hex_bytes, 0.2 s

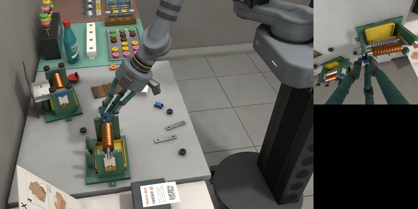R -162 679 781, -55 83 -9, 55 28 -79, 22. Base. Camera 821, 0 64 77, 100 0 0

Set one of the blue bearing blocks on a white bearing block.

82681183A800800800D92800800800
